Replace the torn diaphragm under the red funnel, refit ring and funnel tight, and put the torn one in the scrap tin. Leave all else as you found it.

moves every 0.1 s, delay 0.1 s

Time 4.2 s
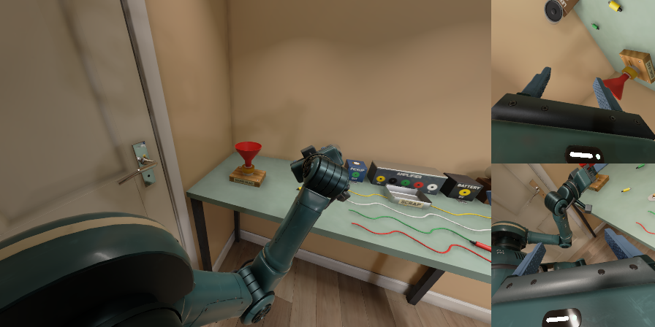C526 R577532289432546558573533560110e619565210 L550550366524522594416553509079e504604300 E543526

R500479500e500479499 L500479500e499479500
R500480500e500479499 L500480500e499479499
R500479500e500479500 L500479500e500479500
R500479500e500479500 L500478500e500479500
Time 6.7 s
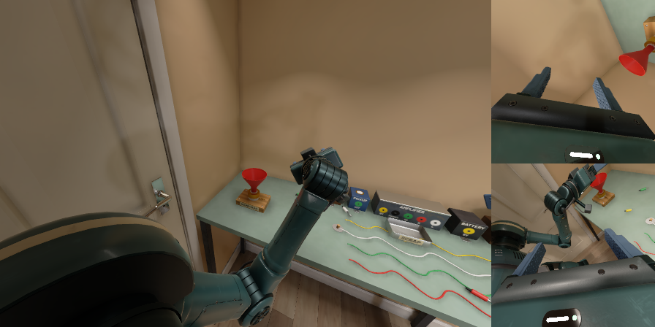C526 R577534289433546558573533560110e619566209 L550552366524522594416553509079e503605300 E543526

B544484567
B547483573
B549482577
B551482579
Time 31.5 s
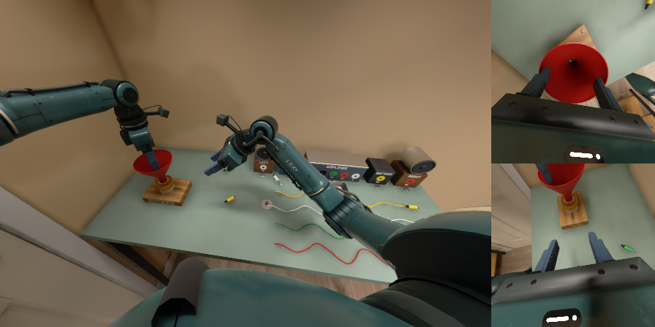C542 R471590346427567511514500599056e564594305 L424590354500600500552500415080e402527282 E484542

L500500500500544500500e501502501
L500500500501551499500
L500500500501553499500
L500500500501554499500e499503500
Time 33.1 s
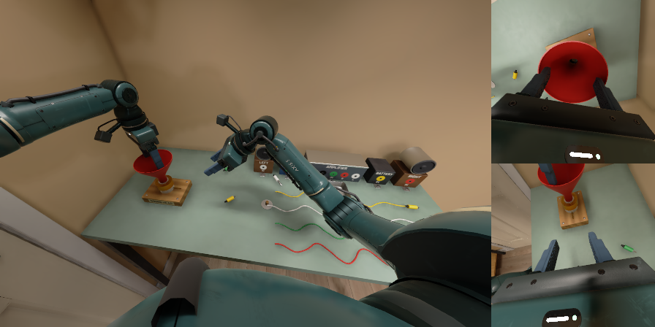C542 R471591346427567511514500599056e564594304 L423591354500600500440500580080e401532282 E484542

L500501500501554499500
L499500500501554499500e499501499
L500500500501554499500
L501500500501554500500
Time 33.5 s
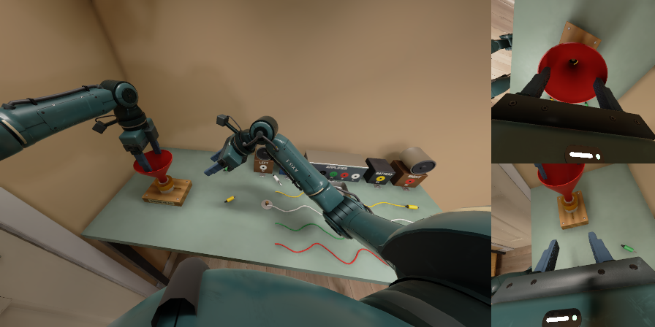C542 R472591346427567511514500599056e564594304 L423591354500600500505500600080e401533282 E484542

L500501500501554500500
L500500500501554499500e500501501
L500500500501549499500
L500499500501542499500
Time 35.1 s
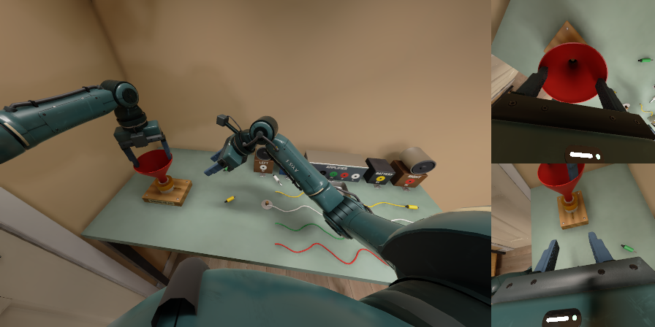C542 R471591346427567511514500599056e564594304 L424591354500600500591500541089e400534282 E484542

L500499500499454501500
L500499500499447501500
L500499500498444501500e502496501
L500499500498444501500
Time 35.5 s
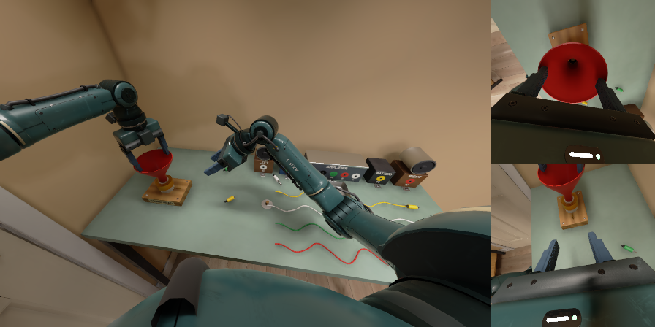C542 R472590346427567511514500599056e564594305 L424590354501600501549499587089e400533282 E484542

L500499500497444501500
L500499500497444501500e505497504
L500499500497443501500
L501499500497443500500
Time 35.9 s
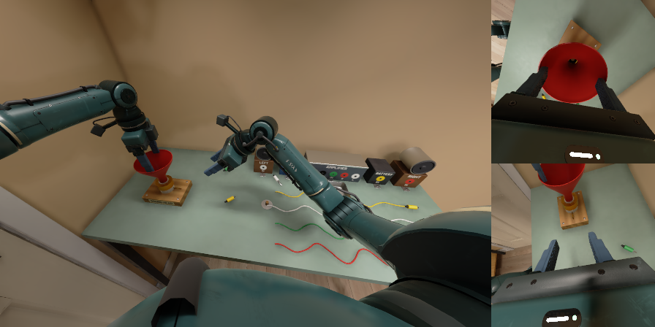C542 R471591346427567511514500599056e564594305 L423591354500600502469498595089e400532282 E484542

L501499501497444500500e506496504
L501499501497444499500
L501499501497443499500
L500499501498443499500e503498502
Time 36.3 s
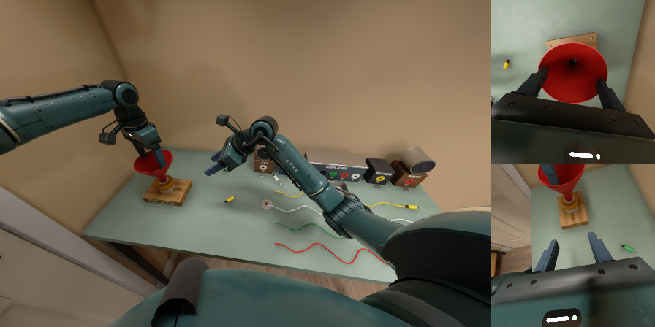C542 R471591346427567511514500599056e564594305 L423590354499600501409498542089e400531282 E484542

L500499502498444499500
L500498502499444499500e502495500
L500498502499443500500
L500498502499443500500
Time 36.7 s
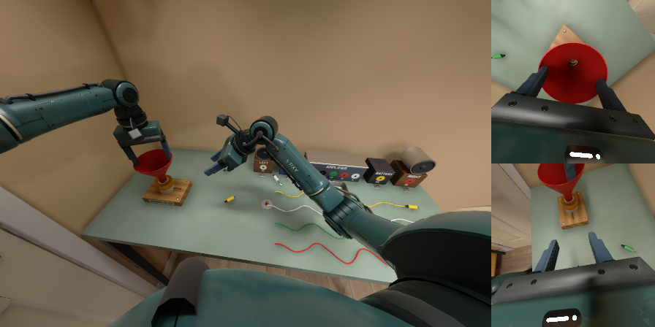C542 R471591346427567511514500599056e564594305 L424590354499600500408499462089e401530282 E484542

L499498502499444500500e502495500
L499498501499444501500
L499498501499443501500
L499498501498443501500
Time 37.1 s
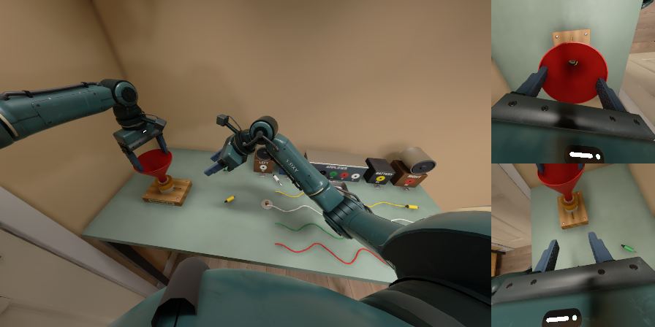C542 R471591346427567511514500599056e564594305 L424590354501600501475501403089e401528282 E484542

L499498501498443501500e505493503
L499498501497445501500
L500498500497450501500
L500498500497457501500
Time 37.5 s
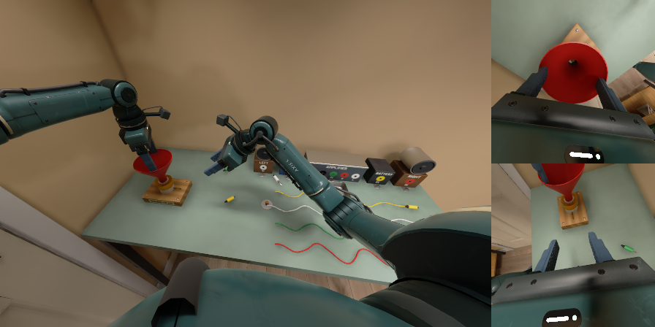C542 R471591346427567511514500599056e564594305 L424590354500600501545501411089e401526282 E484542

L500499500498474501500
L500499499499491500500
hold
hold
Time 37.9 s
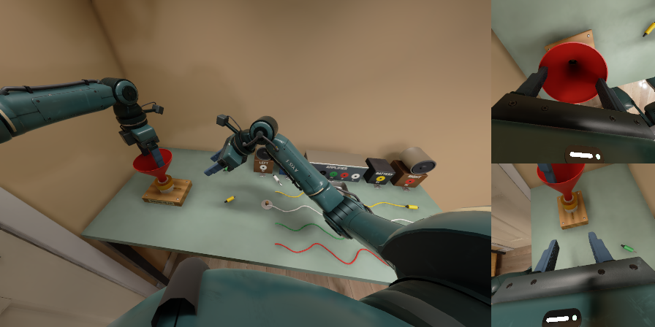C542 R471591346427567511514500599056e564594304 L423590354500600500577500437089e402526282 E484542

L500499499
L500497499
L500493499
L500491500
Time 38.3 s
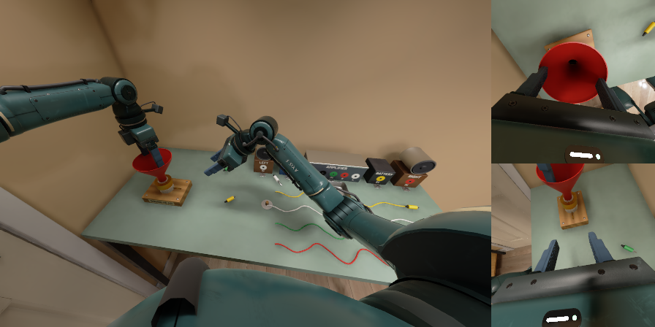C542 R471591346427567511514500599056e564594304 L423589354500600500577500436089e402526282 E484542

L500489500
R499501500 L499488499
R494502501 L494489498500499500500
R488504502 L488492496500498500500
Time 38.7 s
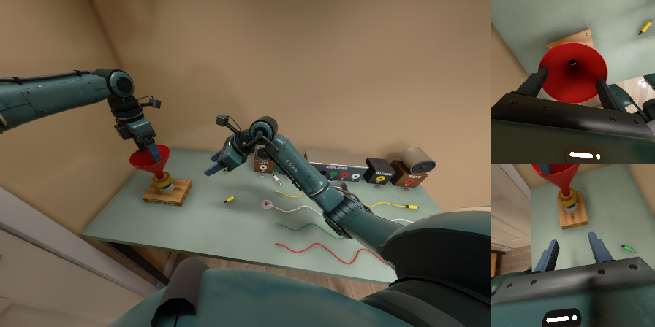C542 R471591346427567511514500599056e564594304 L423584354500600500577500436089e402524282 E484542

R477507504 L479495492500497500500e488493489
R467511505 L471497488500497500500
R458514506 L466498486500497500500
R454516508 L464499486500496500500
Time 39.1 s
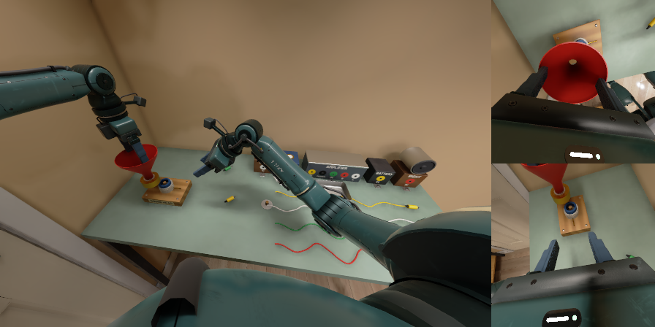C542 R458595348427567510514500599056e553594306 L411582349500600500580500440089e395522276 E484542

R452517508 L467500487500496500500
R453517508e460493500 L472500489500497500500
R455516507 L481500492
R459516507 L488500495500499500500
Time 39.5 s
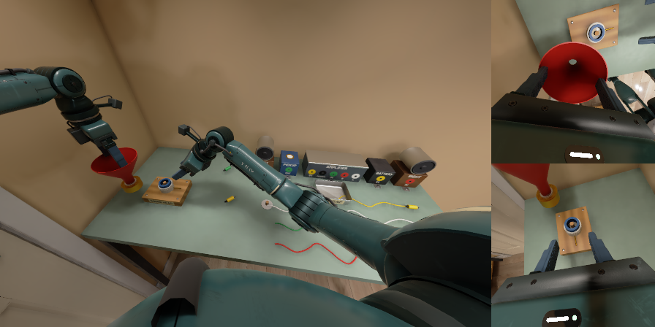C542 R440602351427568510514500599056e541591307 L400582345500600500582500443089e390522271 E484542

R467513506 L494500498
R475511504
R484507503
R491505502
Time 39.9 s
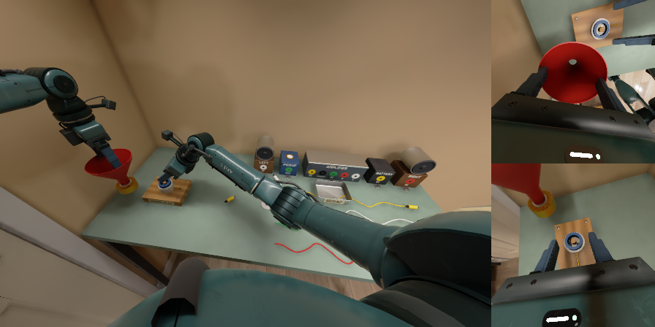C542 R426608353427567511514500599056e527586306 L398582344500600500583500444089e388522269 E484542

R496502501
hold
hold
hold
R499503500
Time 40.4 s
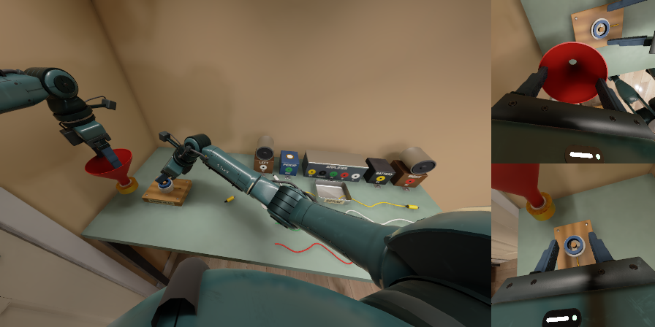C542 R425608354427567511514500599056e526586306 L398582344500600500583500444089e388522269 E484542

R497506499
R495511498
R494515498
R495517499
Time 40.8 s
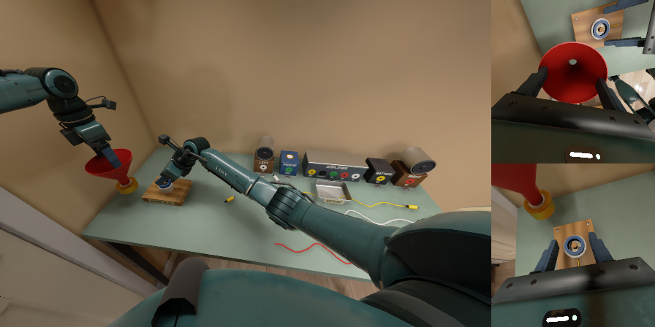C542 R424612353427567511514500599056e525586306 L398582344500600500583500444089e388522269 E484542

R496516499
R497511499
R499506500
R500503500
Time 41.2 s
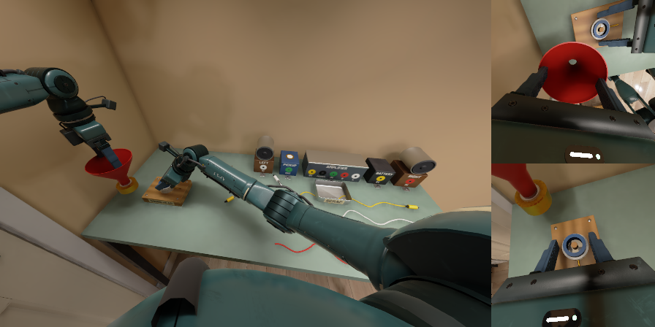C542 R422617353427567511514500599056e524587304 L398582344500600500583500444089e388522269 E484542

hold
hold
hold
R500500500500500500480
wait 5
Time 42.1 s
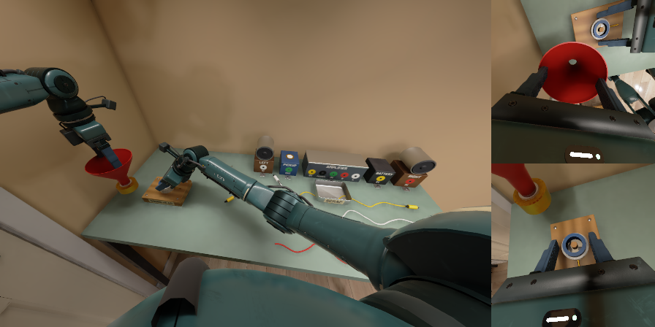C542 R422618353427567511514500599056e524587304 L398582344500600500583500444089e388522269 E484542

hold
hold
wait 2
R500499500
R500497500
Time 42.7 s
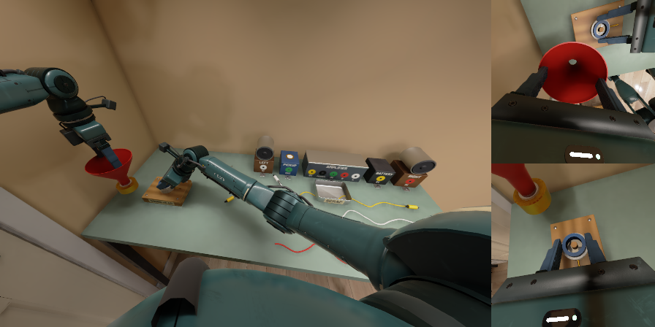C542 R422618353427567511514500599042e524587304 L398582344500600500583500444089e388522269 E484542

R501494500
R502491500
R505490498500501500500
R512492493e511510497
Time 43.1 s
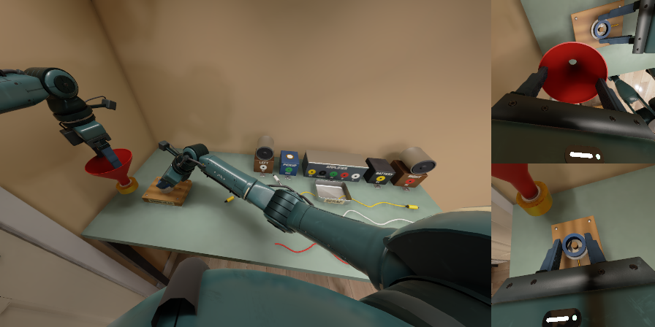C542 R423616353427567511514500599042e524587304 L398582344500600500583500444089e388522269 E484542

R522499488
R531505484500501500500
R538509480
R542512477499501500500
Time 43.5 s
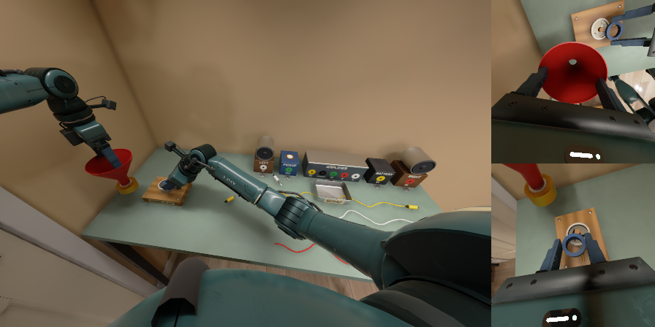C542 R431614348427567512516499599042e533594302 L398582344500600500583500444089e388522269 E484542

R541514477499502500500
R537516480
R529518484500501500500
R520521489e520511483
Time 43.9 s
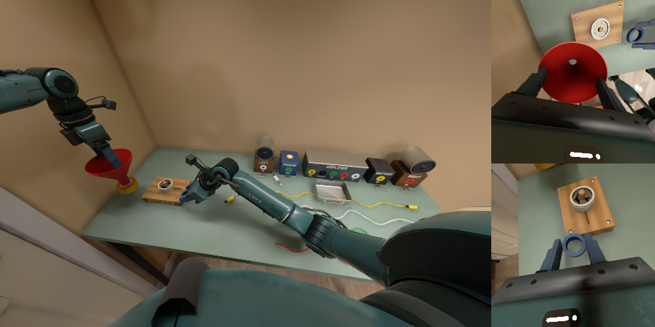C542 R448620339427567514518500598042e551603295 L398582344500600500583500444089e388522269 E484542

R511520494
R505517498
R501512499
R500507500
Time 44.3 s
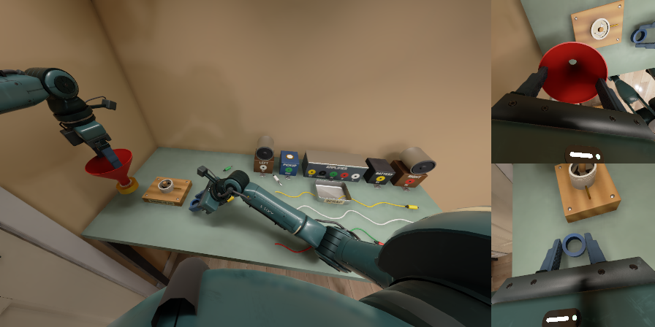C542 R454628336427567514519500598042e557606290 L398582344500600500583500444089e388522269 E484542

R499503500
hold
R500500500
hold
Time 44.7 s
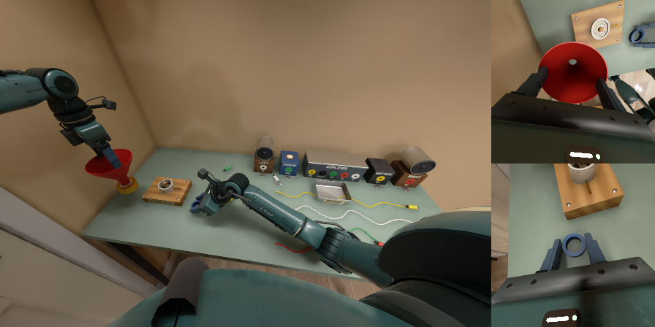C542 R454630336427567514519500598042e557607289 L398582344500600500583500444089e388522269 E484542

hold
R500500500500500500512
hold
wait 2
R500498500
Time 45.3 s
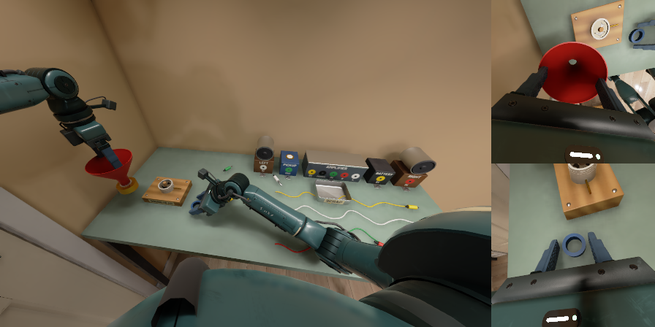C542 R454630336427567514519500598054e557607289 L398582344500600500583500444089e388522269 E484542

R500494500
R499487501
R497480502
R491475506
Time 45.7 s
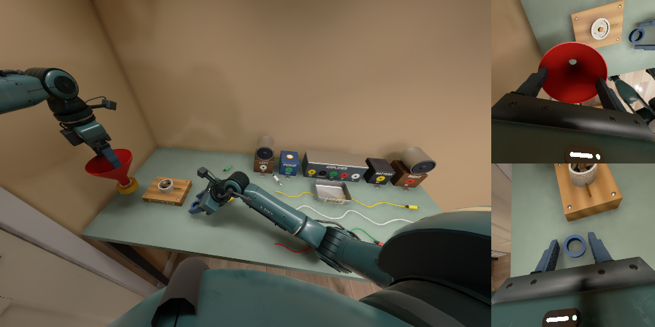C542 R454627336427567514519500598054e557606290 L398582344500600500583500444089e388522269 E484542

R483473512500499500500
R474475519500498500500
R466479524500498500500
R461485525500498500500
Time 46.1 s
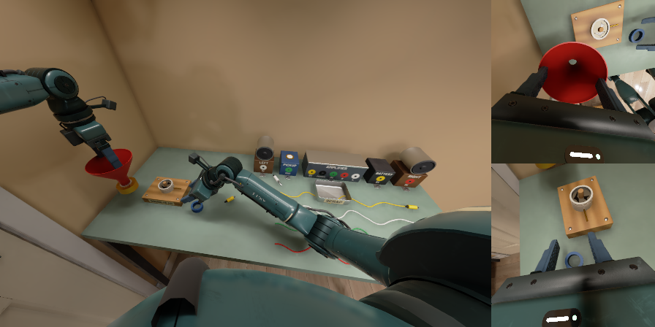C542 R445616342427567512517500599054e545599300 L398582344500600500583500444089e388522269 E484542

R461489523
R465494518500499500500
R471499513
R479503508
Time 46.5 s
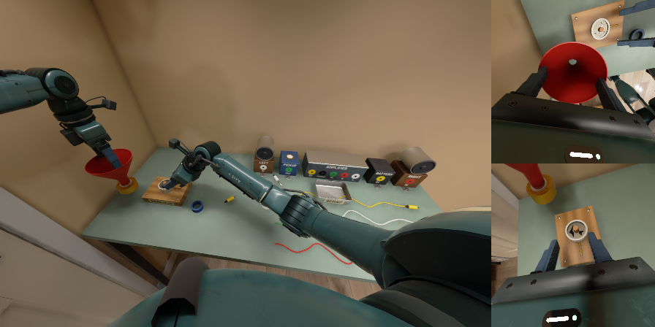C542 R431612350427567511515500599054e533591304 L398582344500600500583500444089e388522269 E484542

R487504504e485495497
R493502502e492499497
R497501500
hold
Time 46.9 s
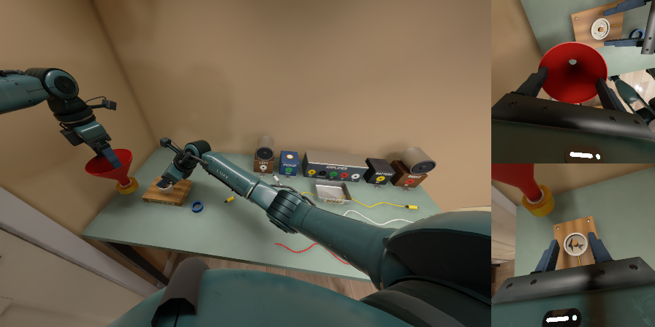C542 R424613352427567511515500599054e526588305 L398582344500600500583500444089e388522269 E484542

hold
hold
R500502500500500500472
R499504500
R498506500
